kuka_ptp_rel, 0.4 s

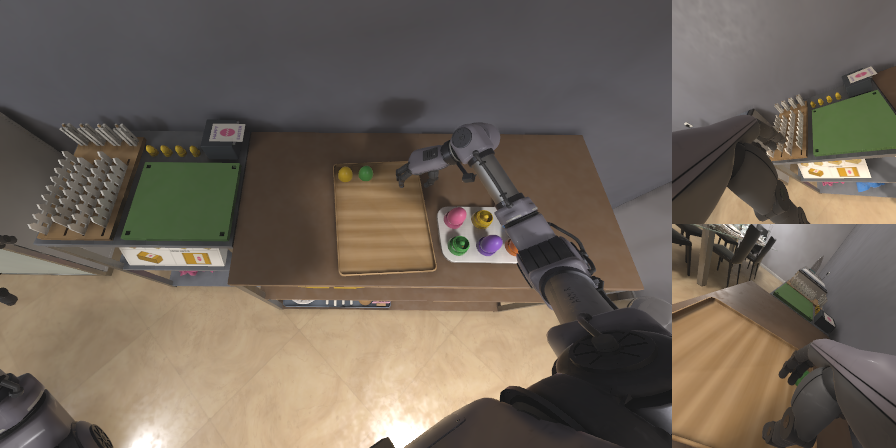R joints 12 40 82 72 -78 -62, 476 -450 114, -1 1 -100, 58 82 0, 59, tips 15 10 124, 24 84 125, 5 84 125, -11 41 66, -27 37 59. L joints 37 28 99 28 -97 4, 593 426 365, 0 0 -100, -100 0 0, 96, tips 15 12 123, 26 -105 124, 5 -106 125, -16 -106 122, -40 -102 103. Torso joints 662. Camera 210 -28 850, 33 -19 -92, -49 -87 0

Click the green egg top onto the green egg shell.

R: PTP_REL {A1 10.46, A2 -12.90, A3 -9.43, A4 -19.51, A5 5.98, A6 12.40}
R: GRIP(59.1)
L: PTP_REL {A1 -0.06, A2 0.03, A3 0.07, A4 0.03, A5 -0.01, A6 0.04}
